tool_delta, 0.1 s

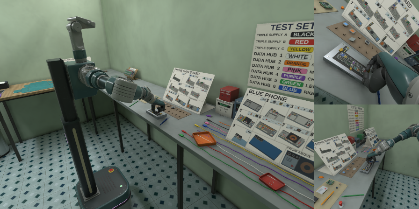R -19 535 1102, 3 100 5, 79 -5 62, 0, tips 18 36 106, 19 54 108, 7 44 70, -10 41 63, -22 40 57. Base. Camera 565, -2 39 92, 100 5 0

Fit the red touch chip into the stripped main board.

R501498504500500500500t500501500i500499499m500500499r500500500l500500500 B500500500
